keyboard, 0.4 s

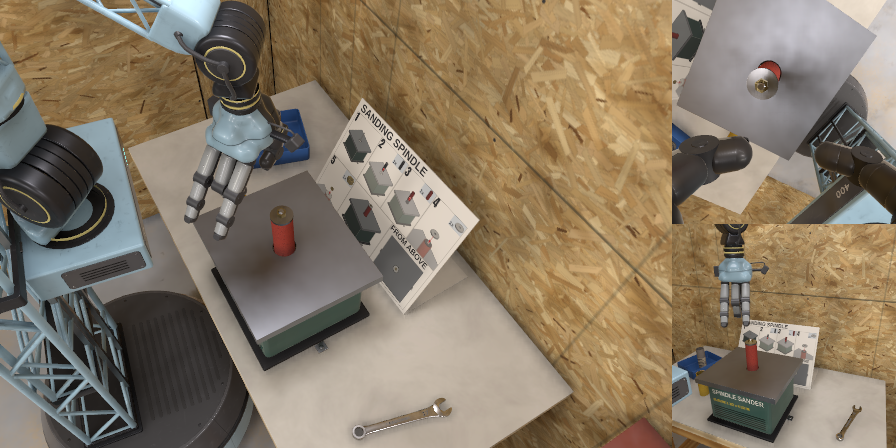R -124 750 631, 1 100 1, -54 1 -84, 48, tips 0 -37 159, 30 124 158, 0 35 161, -30 123 158. Camera 1183, 2 81 58, 100 -2 0

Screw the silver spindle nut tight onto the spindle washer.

> a1 r1
